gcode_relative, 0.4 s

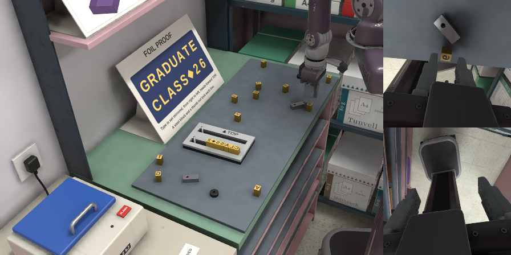R 237 -98 1153, 0 0 -100, 0 -100 0, 94. L 207 307 929, 0 0 -100, 87 -49 0, 30. Base. Camera -1059 507 1783, 78 13 -61, 12 -99 -7

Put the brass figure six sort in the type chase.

T1 G91 G1 X-0.3 Y0.0 Z0.1
T2 G91 G1 X-1.5 Y-0.8 Z-8.3 A0.0 B0.0 C0.5 S30.1
